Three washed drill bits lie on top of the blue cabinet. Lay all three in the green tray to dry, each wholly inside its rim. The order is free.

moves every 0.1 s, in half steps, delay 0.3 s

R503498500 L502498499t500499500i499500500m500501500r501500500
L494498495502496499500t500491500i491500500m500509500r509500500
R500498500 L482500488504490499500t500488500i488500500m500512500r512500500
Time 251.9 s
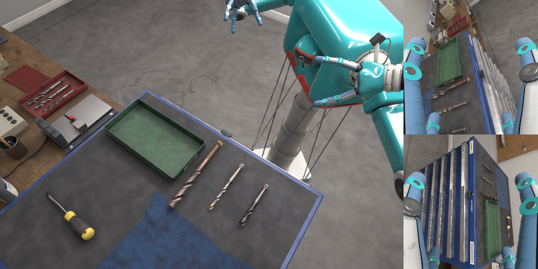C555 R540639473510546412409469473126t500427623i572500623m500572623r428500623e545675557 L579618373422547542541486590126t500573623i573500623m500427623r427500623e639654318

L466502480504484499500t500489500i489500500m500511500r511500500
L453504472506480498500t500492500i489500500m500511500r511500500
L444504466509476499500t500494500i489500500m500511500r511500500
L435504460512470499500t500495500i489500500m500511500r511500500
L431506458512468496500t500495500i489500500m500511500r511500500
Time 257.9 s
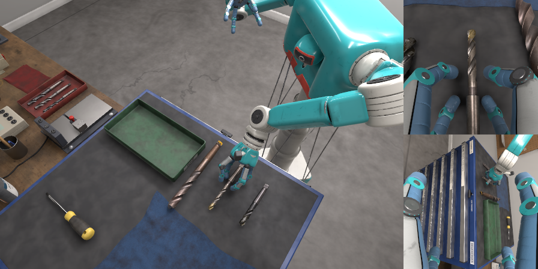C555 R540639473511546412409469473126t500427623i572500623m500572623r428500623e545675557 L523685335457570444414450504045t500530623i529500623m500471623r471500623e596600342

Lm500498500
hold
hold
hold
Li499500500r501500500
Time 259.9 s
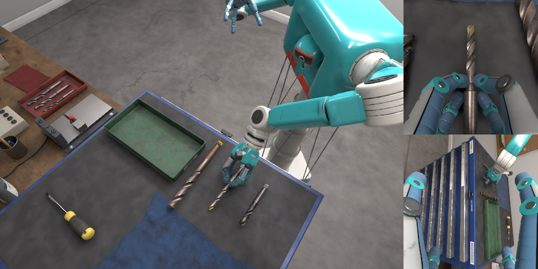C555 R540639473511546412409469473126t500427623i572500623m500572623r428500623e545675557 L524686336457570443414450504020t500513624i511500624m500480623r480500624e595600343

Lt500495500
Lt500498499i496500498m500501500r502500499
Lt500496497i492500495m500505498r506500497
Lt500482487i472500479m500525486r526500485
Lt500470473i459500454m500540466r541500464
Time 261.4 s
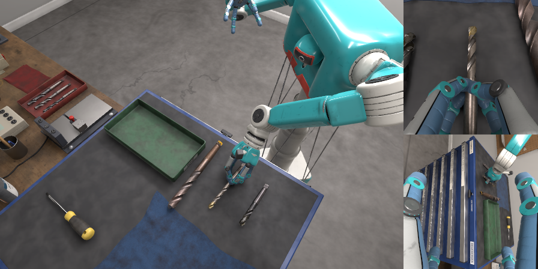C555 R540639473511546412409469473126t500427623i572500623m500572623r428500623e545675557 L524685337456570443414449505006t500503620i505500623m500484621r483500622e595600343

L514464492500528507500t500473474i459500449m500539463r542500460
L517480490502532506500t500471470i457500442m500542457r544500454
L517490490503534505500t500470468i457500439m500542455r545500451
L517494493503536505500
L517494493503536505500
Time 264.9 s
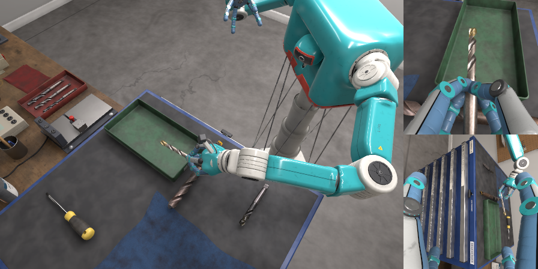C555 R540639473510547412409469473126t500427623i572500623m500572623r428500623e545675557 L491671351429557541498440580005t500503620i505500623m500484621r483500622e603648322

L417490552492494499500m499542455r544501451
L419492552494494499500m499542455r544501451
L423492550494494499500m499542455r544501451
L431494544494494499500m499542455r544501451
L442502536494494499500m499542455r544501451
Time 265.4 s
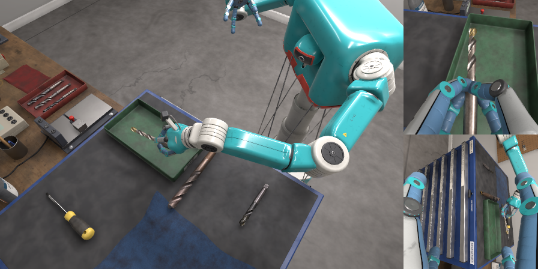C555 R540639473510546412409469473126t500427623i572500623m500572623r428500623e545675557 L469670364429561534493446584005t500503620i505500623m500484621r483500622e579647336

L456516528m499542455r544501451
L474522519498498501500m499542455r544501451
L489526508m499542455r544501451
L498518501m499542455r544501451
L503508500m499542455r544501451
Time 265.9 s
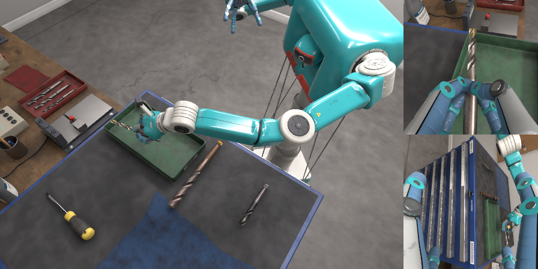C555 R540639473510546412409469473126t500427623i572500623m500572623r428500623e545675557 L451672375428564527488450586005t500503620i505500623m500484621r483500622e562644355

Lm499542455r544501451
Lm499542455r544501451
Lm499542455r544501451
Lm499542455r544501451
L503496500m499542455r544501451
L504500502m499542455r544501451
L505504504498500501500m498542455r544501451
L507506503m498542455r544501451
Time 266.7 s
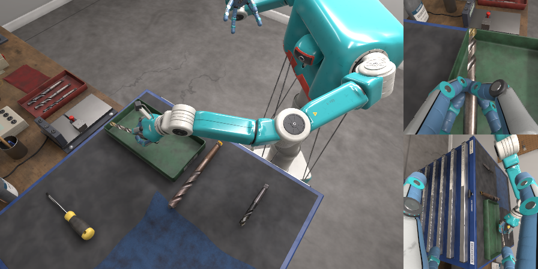C555 R540639473511546412409469473126t500427623i572500623m500572623r428500623e545675557 L449676376428564527488450586005t500503620i505500623m500484621r483500622e561646358

L508506504m498542455r544501451
L506506505m498542455r544501451
L506506505498500501500m498542455r544501451
L506506505m498542455r544501451
L504506502m498542455r544501451
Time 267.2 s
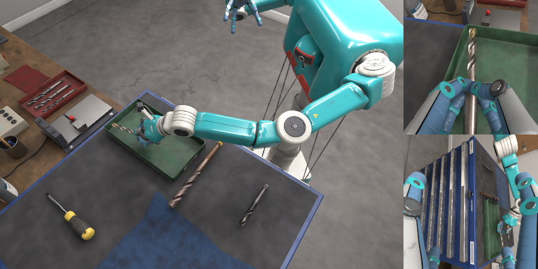C555 R540639473511546412409469473126t500427623i572500623m500572623r428500623e545675557 L450679377428564526488451586005t500503620i505500623m500484621r483500622e561647357

L503506500m498542455r544501451
L503506500m498542455r544501451
L503508500m498542455r544502451
L503508500m498542455r544502451
L503506500m498542455r544502451
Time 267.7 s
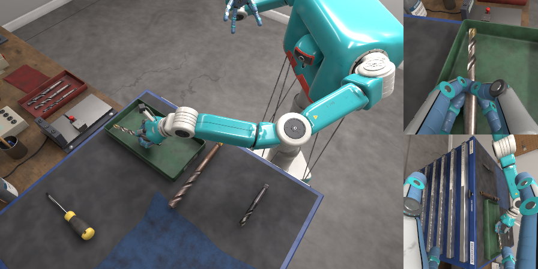C555 R540639473511546412409469473126t500427623i572500623m500572623r428500623e545675557 L451682378428564526488451586005t500503620i505500623m500484621r483500622e562649357

L503506500m498542456r544502451
L503506500m498542456r544502451
L503506500m498542456r544502451
L503506500m498542456r544502451
L503508500m498542456r544502451
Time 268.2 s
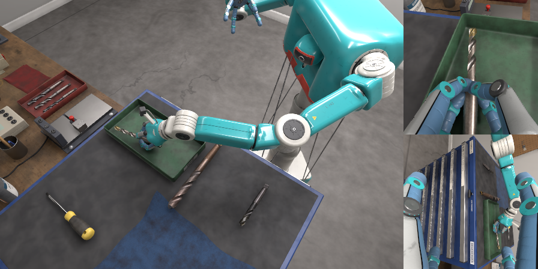C555 R540639473511546412409469473126t500427623i572500623m500572623r428500623e545675557 L451685378428564526488451586005t500503620i505500623m500484621r483500622e562651357

L503508500m498542456r544502451
L503506500m498542456r544502451
L503506500m498542455r544502450
L503496500m498542455r544502450
Lm498542455r544502450
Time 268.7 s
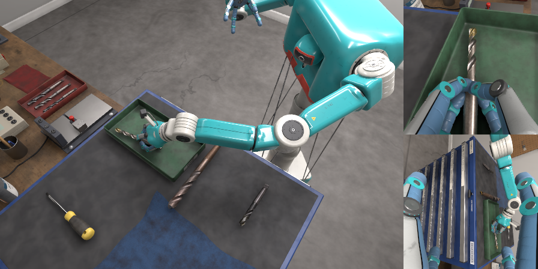C555 R540639473511546412409469473126t500427623i572500623m500572623r428500623e545675557 L451687378427564526488451586005t500503620i505500623m500484621r483500622e562652357

Lm498542455r544502451
Lm498542455r544502451
Lm498542456r544502451
Lm498542456r544502451
Lt500473474i459500450m499539464r541501460
L502496499t500487491i477500484m499520489r522501488
L502494499t500501500i501500500m500500501r500500501
L503492500t500502500i502500500m500499500r499500500
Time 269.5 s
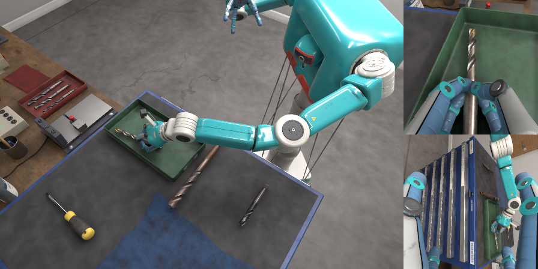C555 R540639473511546412409469473126t500427623i572500623m500572623r428500623e545675557 L451687378428564526488451586005t500503620i505500623m500484621r483500622e562652357

L503490500t500503500i502500499m500498499r498500499
Lt500503500i502500499m500498499r498500499
L503492500t500514501i514500499m500490500r491500499
L503492500t500520502i519500499m500482500r483500499
Lt500517502m500485501r487500501
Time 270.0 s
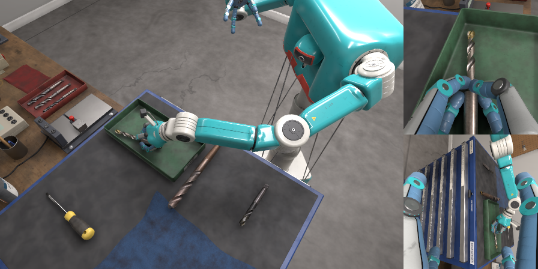C555 R540639473511546412409469473126t500427623i572500623m500572623r428500623e545675557 L451687378428564526488451586012t500506621i509500624m500480623r480500623e562652357

Lt500510501i510500500m500494501r495500501
Lm500502500r498500501
Lt500505500i505500500m500502500r494500501
L500486500t500506500i506500500r491500501
L502466499r489500501
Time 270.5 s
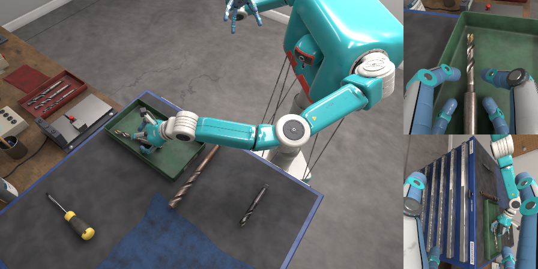C555 R540639473511546412409469473126t500427623i572500623m500572623r428500623e545675557 L451686378427564526488451586048t500526623i527500623m500465623r469500622e562651357

L504444499500498500500r494500500
L509430499500496500500r502500500
L521436488502486499500r506500500
L534452476502476499500
L544474469502470499500
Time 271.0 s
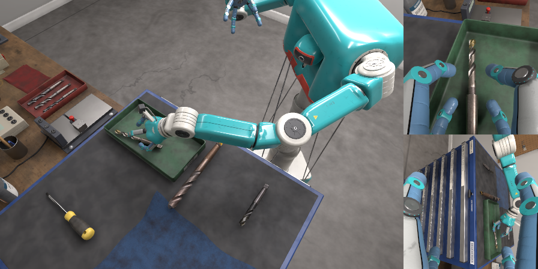C555 R540639473511546412409469473126t500427623i572500623m500572623r428500623e545675557 L451680377427564525487451586053t500533623i533500623m500467623r460500623e562648356

L547488466503466500500
L547496466504466499500
L546496468504466499500
L546498468503466498500
L547498466503466498500
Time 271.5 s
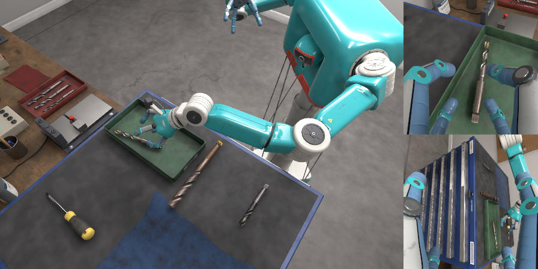C555 R540639473511546412409469473126t500427623i572500623m500572623r428500623e545675557 L459669370424564509468451581053t500533623i533500623m500467623r466500623e570642345

L547496466503466498500
L545496466504466499500
L545496466503466500500
L545498466502466499500
L545498466503466498500
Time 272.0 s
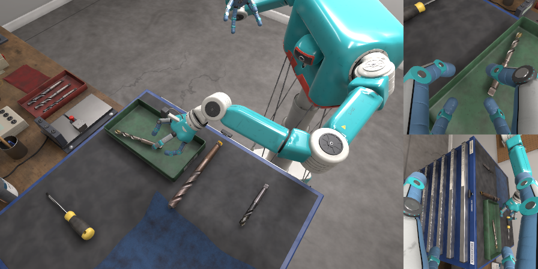C555 R540639473511546412409469473126t500427623i572500623m500572623r428500623e545675557 L472669360426565486443449565053t500533623i534500623m500467623r466500623e577641337

L545496466503464498500
L545496466502466499500
L541498468502468499500
L537500469502472499500
L532506472502474499500
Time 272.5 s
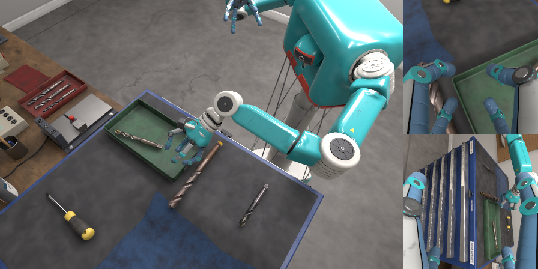C555 R540639473511546412409469473126t500427623i572500623m500572623r428500623e545675557 L484669350434566464425448541053t500533623i534500623m500467623r466500623e582641333

L521520475502480499500
L509534479502488499500
L501536484500494500500
L497528492
L498514497
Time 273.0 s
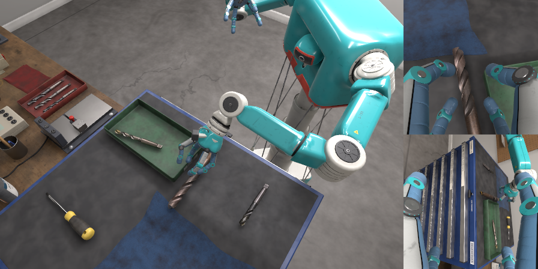C555 R540639473511546412409469473126t500427623i572500623m500572623r428500623e545675557 L493671341446567450417448520053t500533623i534500623m500467623r466500623e585641331

L500502500
hold
hold
L503498500
L504502502501498502500
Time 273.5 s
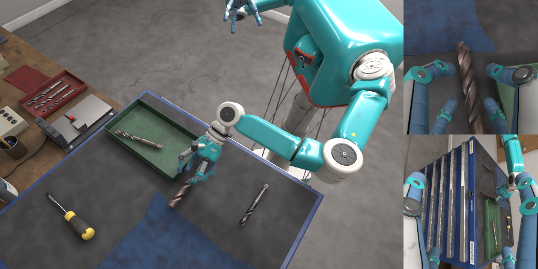C555 R540639473511546412409469473126t500427623i572500623m500572623r428500623e545675557 L493678339447567448416448518053t500533623i534500623m500467623r466500623e585644331

L504506502
L504508502
L505508504
L505508504
L504508502
L504508502
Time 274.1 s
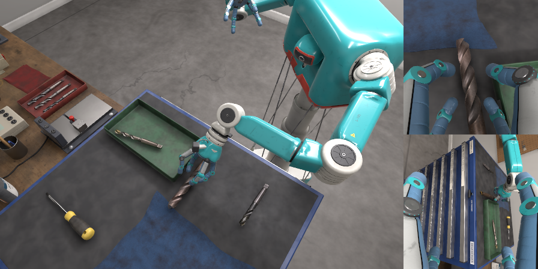C555 R540639473511546412409469473126t500427623i572500623m500572623r428500623e545675557 L493680339448567448416448517053t500533623i534500623m500467623r466500623e585645331

L501508502
L501508502
L503508500
L503510500
L502510499
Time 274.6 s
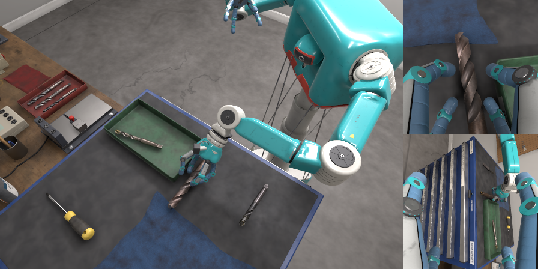C555 R540639473511546412409469473126t500427623i572500623m500572623r428500623e545675557 L493683340447567448416448517053t500533623i534500623m500467623r466500623e585646331

L502508499
L501508502
L501508502
L503496500
hold
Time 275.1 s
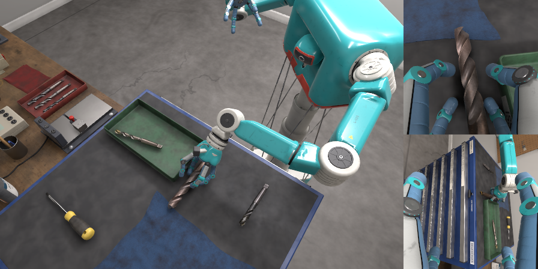C555 R540639473511546412409469473126t500427623i572500623m500572623r428500623e545675557 L494686340447567448416448517053t500533623i534500623m500467623r466500623e585648331

hold
hold
hold
hold
L501500502t500499500i498500500m500501500r502500500
L502500503t500490500i490500500m500510500r510500500
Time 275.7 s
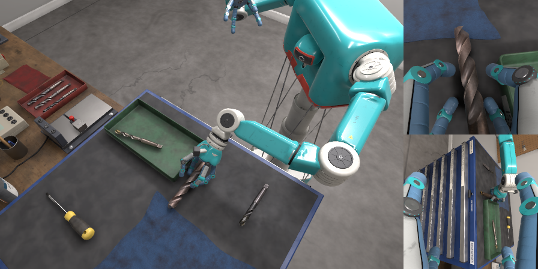C555 R540639473511546412409469473126t500427623i572500623m500572623r428500623e545675557 L494686340447567448416448517053t500533623i534500623m500467623r467500623e585648332

L502502503t500488500i488500500m500512500r512500500
L502502503t500488500i488500500m500512500r513500500
L504500502t500488500i488500500m500512500r498500499
L504500502t500488500i488500500m500499500
L504500502t500494499i492500498m500507497r510500497
L502502503t500488491i480500486m500526485r530500486
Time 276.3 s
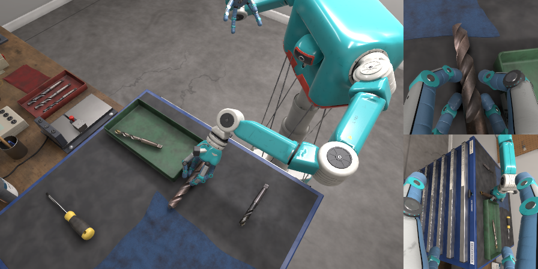C555 R540639473511546412409469473126t500427623i572500623m500572623r428500623e545675557 L494687341447567448416448517032t500522623i523500623m500476623r475500624e585649332

Lt500478480i467500468m500542467r545500468
Lt500473472i460500452m500547450r551500449
Lt500477478i463500459m500546450r550500448
Lt500481482i468500469m500546449r550500447
Li470500472m500546450r549500449
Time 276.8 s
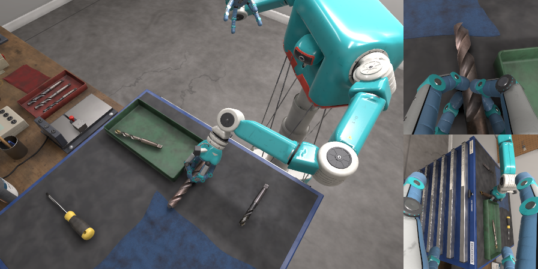C555 R540639473511546412409469473126t500427623i572500623m500572623r428500623e545675557 L494687341447567448417447517014t500508618i511500619m500480623r476500623e585649332

Li470500473
hold
Li470500474r549500448
L503504500i471499475m499546450
Lm499546450
Li471499476m499546449
Li471499477m499546449
Li472499477m499546449r549499447
Li472499478m499546449
L503502500i472499478m499546448
L503490500i472499479m499546448
L503472500500502500500i473499479m498546448r549499446
L502446499i473499480m498546448r548499446
L501426504498504504500i468500465m499546449r548499448
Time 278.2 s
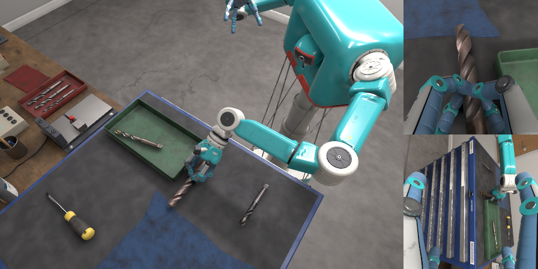C555 R540639473511546412409469473126t500427623i572500623m500572623r428500623e545675557 L494687341447566447417447516010t500503614i507500616m500480623r477500623e585649332

L497418517497512502500m500546450r548500451
L490424524497522502500r548500452
L482452530497528502500r548500451
L478480538497532500500i469500466
L476490539497534500500
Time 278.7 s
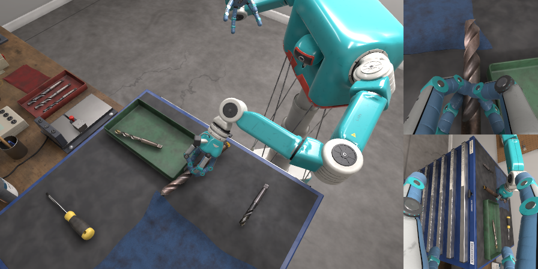C555 R540639473511546412409469473126t500427623i572500623m500572623r428500623e545675557 L493674342444565449418447521010t500503614i505500616m500480623r478500622e585643331

L477492541496536501500
L477494541496536501500
L476494539497534500500
L476492539497534500500
L478492538497536500500
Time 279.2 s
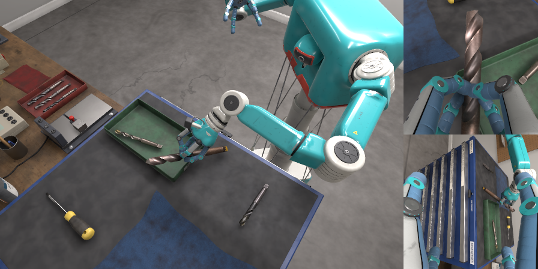C555 R539639473511546412409469473126t500427623i572500623m500572623r428500623e545675557 L486669352431563466429447547010t500503614i505500616m500480623r478500623e584641331

L478492538497536500500
L478492538496534501500
L476494539496534501500
L475494540497536500500r549500450
L475492537497534500500
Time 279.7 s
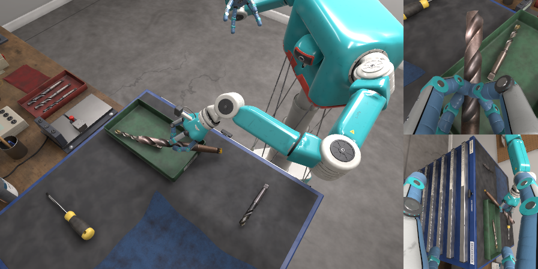C555 R540639473511546412409469473126t500427623i572500623m500572623r428500623e545675557 L478669363423563489448449569010t500503614i505500616m500480623r478500623e582642333

L475496537496534501500
L477496536496534501500
L486494525498522501500
hold
L504494499
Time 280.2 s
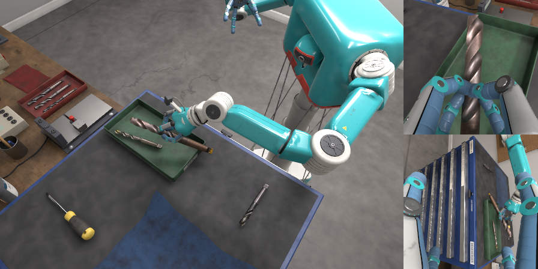C555 R540639473511546412409469473126t500427623i572500623m500572623r428500623e545675557 L470669374424564513474452584009t500503614i505500616m500480623r477500623e577642337

Lt500483484i470500467m500546451r549500451
Lt500487488i475500475m500543460r546500460
L503496500t500492493i480500483m500538469r541500469
Lt500497497i487500490m500532478r535500478
Lt500503501i495500497m500524486r527500486
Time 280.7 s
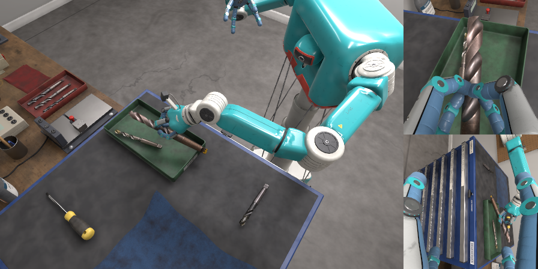C555 R540639473511546412409469473126t500427623i572500623m500572623r428500623e545675557 L468669377425564520482452586009t500503614i505500616m500481623r477500623e575642339

Lt500508504i503500502m500515493r518500493
Lt500514506i512500506m500505498r508500498
Lm500504498r508500498
Lt500496497i493500495m500520488r524500487
Lt500477484i470500473m500534472r535500471
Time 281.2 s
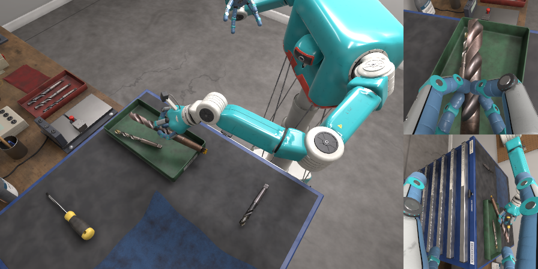C555 R540639473511546412409469473126t500427623i572500623m500572623r428500623e545675557 L468670377425564520482452586014t500507616i507500617m500480623r477500624e575642339

Lt500469473i462500456m500538457r538500457
Lt500509507i510500508m500492508r491500508
Lt500505508m500491509r490500509
hold
Lt500503503i502500503m500499503r498500503
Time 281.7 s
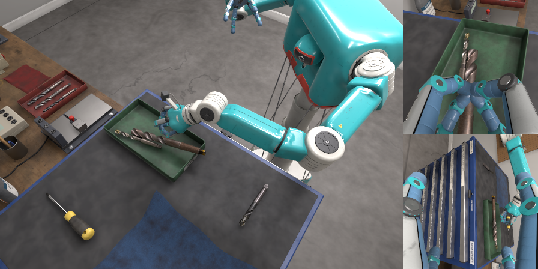C555 R540639473511546412409469473126t500427623i572500623m500572623r428500623e545675557 L468669377425563520482452586000t500506614i506500615m500495615r495500614e575642339

Lt500499501i497500501m500503501r502500501
Lt500498500i495500499m500504499r504500499
Lt500483489i475500482m500525482r524500483
Lt500473478i463500465m500536465r536500466
L502498499500502497500t500483486i474500476m500526476r526500477
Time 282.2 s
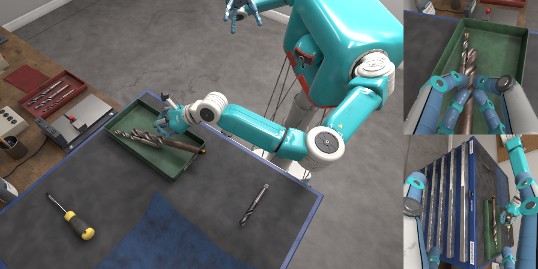C555 R540639473511546412409469473126t500427623i572500623m500572623r428500623e545675557 L468669377425563520482452586010t500512623i513500624m500489624r488500623e575642339

L500498497501502494500t500504498i498500495m500503494r502500495
L500498497501502494500t500524503i523500503m500477502r477500503
L502500496501504494500t500528504i529500505m500471504r471500505
L501502494503504493500i525500505r475500505
L501502494503504493500m500486502
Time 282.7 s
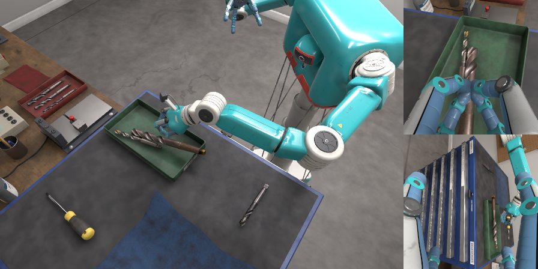C555 R540639473511546412409469473126t500427623i572500623m500572623r428500623e545675557 L468669377427565521482452586002t500509618i507500618m500493619r493500618e575642339

L501504494501504494500i505500500
L502506496501502494500m500498500r498500500
L502508496501502494500
L499506496501504494500t500499500
L499506496501502494500i499500500m500501500r501500500
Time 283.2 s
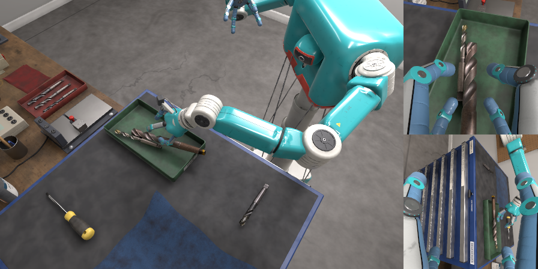C555 R540639473511546412409469473126t500427623i572500623m500572623r428500623e545675557 L468671376432569524482452586055t500534623i534500623m500466623r466500623e573642340

L502506496501502494500
L502508496501502494500
L500508497502502496500
L502508499
L502510499
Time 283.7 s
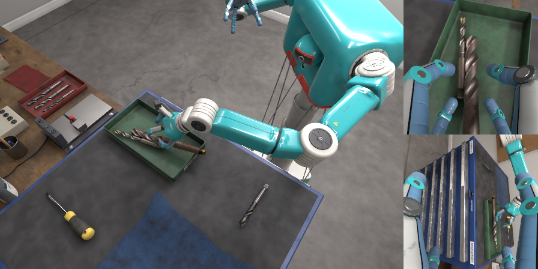C555 R540639473511546412409469473126t500427623i572500623m500572623r428500623e545675557 L468674375436572527481452586054t500534623i534500623m500466623r466500623e572642342

L502508499
L503508500
L503508500
L503510500
L503510500
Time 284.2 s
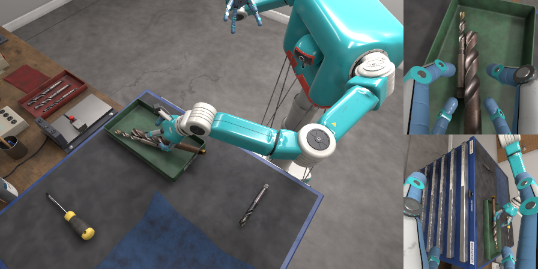C555 R540639473511546412409469473126t500427623i572500623m500572623r428500623e545675557 L468677374438573528481452586054t500534623i534500623m500467623r467500623e572644343

L503508500
L503506500
L503504500
hold
hold
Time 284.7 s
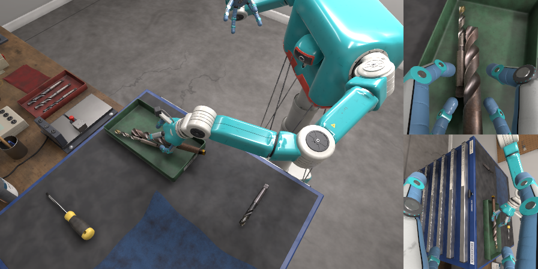C555 R540639473511546412409469473126t500427623i572500623m500572623r428500623e545675557 L468681374438573528481452585054t500534623i534500623m500467623r467500623e572645343

Li499500500r501500500
Lt500496501i495500500m500505500r505500500
L504498499i495500500
L506500501t500496500i495500500m500505500r505500500
L506500501t500494500i495500500m500505500r505500500
L507500500i495500500m500505500r505500500
L506500498t500495500i495500500m500505500r505500500
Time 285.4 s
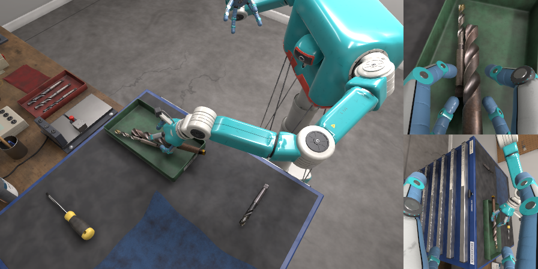C555 R540639473511546412409469473126t500427623i572500623m500572623r428500623e545675557 L468681374438573528481452586048t500531623i530500623m500470623r470500623e572646342

L506500498t500495500i495500500m500505500r505500500
L504500499t500495500i495500500m500500501r501500500
Lt500495500i495500500m500499500
Lt500495500i495500500
Lt500495500i495500500
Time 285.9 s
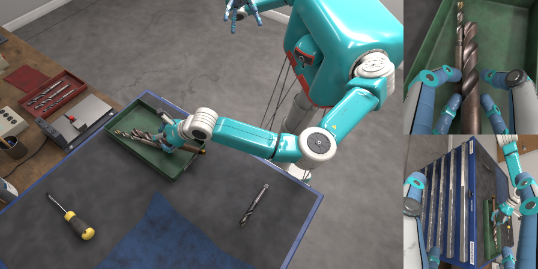C555 R540639473511546412409469473126t500427623i572500623m500572623r428500623e545675557 L469682374438573528481452585034t500523623i523500623m500476623r476500624e573646341

Lt500495500i494500500
Lt500495500i494500500
Lt500495500i494500500
Lt500495500i494500500
Lt500496497i493500496m500508497r509500497
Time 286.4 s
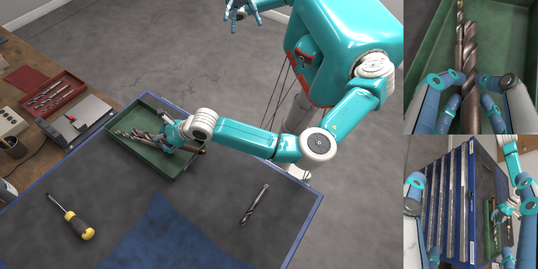C555 R540639473511546412409469473126t500427623i572500623m500572623r428500623e545675557 L469683374438573528481452585028t500515623i516500624m500474623r475500624e573646341

Lt500485489i477500483m500526487r527500486
Lt500477481i467500469m500538474r538500473
Lt500478482i466500467m500538472r541500468
L504500499t500478481i466500466m500539468r544500462
Lt500476478i464500461m500542462r546500457
